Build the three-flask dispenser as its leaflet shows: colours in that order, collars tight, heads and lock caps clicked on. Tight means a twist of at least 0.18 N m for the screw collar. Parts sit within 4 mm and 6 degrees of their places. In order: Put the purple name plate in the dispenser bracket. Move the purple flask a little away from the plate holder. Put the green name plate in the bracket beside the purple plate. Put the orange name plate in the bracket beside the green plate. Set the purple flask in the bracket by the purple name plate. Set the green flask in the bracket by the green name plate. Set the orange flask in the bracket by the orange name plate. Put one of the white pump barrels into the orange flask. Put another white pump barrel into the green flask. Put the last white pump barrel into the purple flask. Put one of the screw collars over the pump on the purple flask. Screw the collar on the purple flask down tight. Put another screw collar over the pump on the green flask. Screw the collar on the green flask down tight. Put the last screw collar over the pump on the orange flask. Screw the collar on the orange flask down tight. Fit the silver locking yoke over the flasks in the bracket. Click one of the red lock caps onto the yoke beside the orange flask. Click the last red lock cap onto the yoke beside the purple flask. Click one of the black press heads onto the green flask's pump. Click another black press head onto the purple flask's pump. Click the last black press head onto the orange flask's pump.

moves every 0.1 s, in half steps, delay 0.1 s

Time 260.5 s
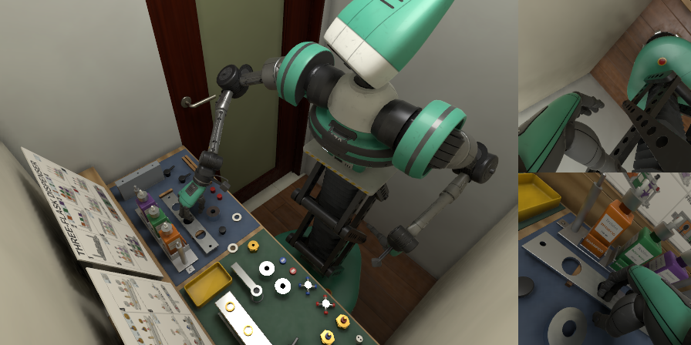C550 R439744411499600500424499435028t515526624i524569625m507569625r490540567l478539560e472671508 L603755393476556579436429530096t515512623i521394624m504394625r487393622l472396602e660683415

R497492497t500485500i500514500m500514500
R494496493
R491498490
R489498490t500498500
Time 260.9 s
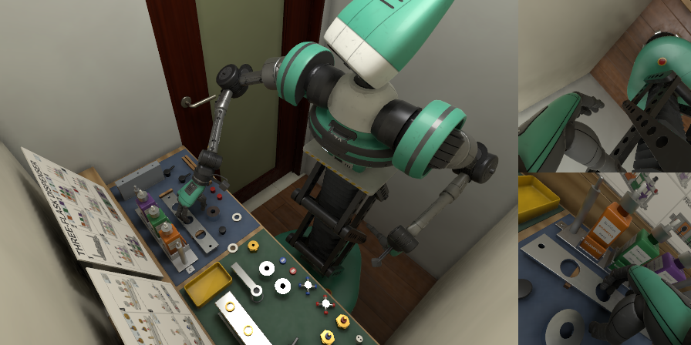C550 R438743410499600500424500435056t515512624i524582625m507582625r490540567l478539560e472671507 L603755393476556579436429530096t515512623i521394624m504394625r487393622l472396602e660683415

R486498491
R486500491
R489500490
R491500490
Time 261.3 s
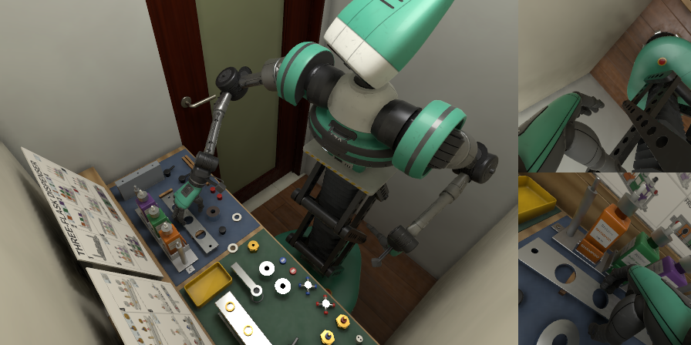C550 R435743408499600501424500435057t515511624i524582625m507582625r490540567l478539560e471673505 L603755393476556579436429530096t515512623i521394624m504394625r487393622l472396602e660683415

R492498493
R495500496
R498508499
R500514500
